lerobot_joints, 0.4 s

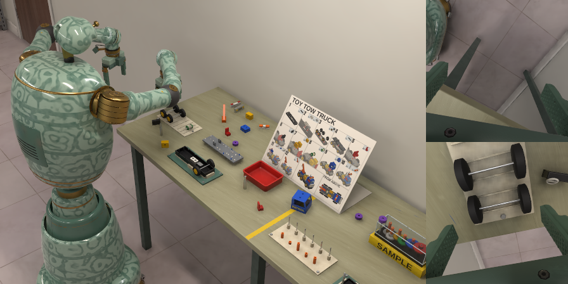R joints 80 -1 -67 56 101 -120 12, 579 -6 84, 0 -1 -100, -98 18 0, 98. L joints 98 52 -90 109 123 -108 13, 479 244 151, 0 0 -100, 98 19 0, 110. Torso joints 276. Base. Camera -928 -1592 1410, 61 54 -58, 66 -75 0
{"right_j1.pos": 79.5, "right_j2.pos": -0.5, "right_j3.pos": -67.1, "right_j4.pos": 56.4, "right_j5.pos": 100.7, "right_j6.pos": -119.9, "right_j7.pos": 12.2, "right_grip.pos": 89, "left_j1.pos": 97.8, "left_j2.pos": 51.8, "left_j3.pos": -89.7, "left_j4.pos": 108.9, "left_j5.pos": 122.9, "left_j6.pos": -108.4, "left_j7.pos": 12.9, "left_grip.pos": 100, "t1.pos": 275.5, "forward.pos": 0.0, "left.pos": 0.0, "turn_left.pos": 0.0}

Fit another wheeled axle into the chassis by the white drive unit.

{"right_j1.pos": 79.1, "right_j2.pos": -0.7, "right_j3.pos": -67.0, "right_j4.pos": 55.9, "right_j5.pos": 99.4, "right_j6.pos": -118.6, "right_j7.pos": 11.1, "right_grip.pos": 89, "left_j1.pos": 97.8, "left_j2.pos": 51.8, "left_j3.pos": -89.7, "left_j4.pos": 108.9, "left_j5.pos": 122.9, "left_j6.pos": -108.4, "left_j7.pos": 12.8, "left_grip.pos": 100, "t1.pos": 275.5, "forward.pos": -0.1, "left.pos": 0.2, "turn_left.pos": 0.0}
